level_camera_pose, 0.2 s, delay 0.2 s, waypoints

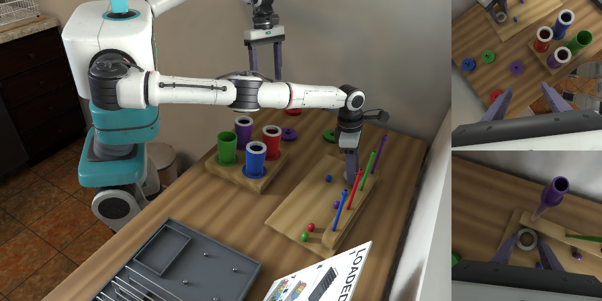R 396 702 777, 24 97 -11, -41 0 -91, 56. L 145 529 1069, 12 97 -23, -89 0 -45, 80. Base. Camera 1578, 0 62 79, 100 -1 0
R599675444524597489459500409056 L536632517512597477411500455080 B500500500

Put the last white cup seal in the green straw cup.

R599674444524597489459500409046 L536632517512596476411500454080
